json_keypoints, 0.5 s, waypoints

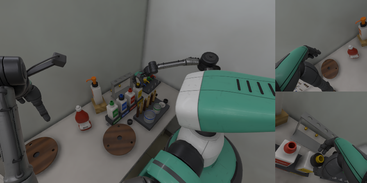R 549 -221 183, -1 -1 -100, 99 -11 -1, 47, tips 15 16 124, 24 78 126, 6 77 125, -10 40 65, -21 39 59. L 481 352 471, 0 -1 -100, -100 0 0, 96, tips 15 12 123, 21 -106 124, 4 -106 125, -13 -107 122, -28 -104 102. Base. Camera 97 348 800, 45 -57 -69, -74 -67 7
{"right": {"points": [550.1, -220.3, 303.2, 515.8, -217.5, 183.5, 582.2, -224.8, 182.9], "thumb": [15.1, 15.6, 124.1], "index": [24.0, 77.6, 125.8], "middle": [6.0, 77.2, 125.3], "ring": [-9.7, 40.3, 64.9], "little": [-21.5, 38.9, 59.4]}, "left": {"points": [481.6, 353.1, 591.2, 423.4, 352.0, 471.3, 539.4, 352.0, 471.1], "thumb": [15.0, 12.0, 123.1], "index": [21.1, -105.7, 124.2], "middle": [4.0, -106.2, 125.3], "ring": [-12.5, -106.9, 121.5], "little": [-28.1, -104.4, 102.2]}, "base": [0.0, 0.0, 0.000]}

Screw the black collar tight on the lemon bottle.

{"right": {"points": [552.1, -220.9, 302.8, 528.1, -245.7, 183.2, 574.4, -198.0, 182.5], "thumb": [14.8, 16.3, 124.1], "index": [24.1, 78.1, 125.8], "middle": [5.9, 76.6, 125.1], "ring": [-9.7, 40.3, 66.2], "little": [-21.3, 39.0, 60.0]}, "left": {"points": [481.6, 352.9, 591.6, 423.5, 351.9, 471.7, 539.5, 351.9, 471.5]}, "base": [0.1, 0.1, 0.000]}
